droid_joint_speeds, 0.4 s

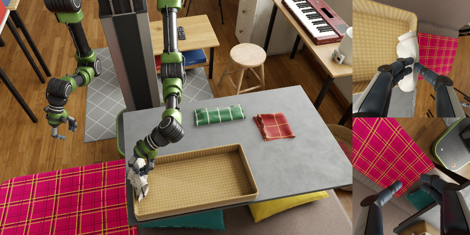R joints 12 -5 129 -17 -86 -157, 461 -331 122, 0 0 -100, -77 64 0, 38, tips 0 -28 145, 12 27 147, -12 27 147. L joints -9 37 68 57 -82 98, 737 -11 151, 19 -34 -92, -3 -94 34, 0, tips 0 14 145, 12 -3 147, -12 -4 147. Torso joints 606. Base. Camera 1279 95 1115, -63 6 -78, 16 99 -5

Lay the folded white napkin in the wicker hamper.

[0.00, 0.00, 0.00, 0.00, 0.00, 0.00, 0.70, 0.000, 0.000, 0.000, 0.000, 0.000, 0.000, 0.000, 0.000, 0.000, 0.08, -0.04, -0.13, -0.25, -0.01, -0.17, 1.00, 0.000, 0.000, 0.000, 0.000, 0.000, 0.000, 0.000, 0.000, 0.000, 0.000, 0.000, 0.000, 0.000]
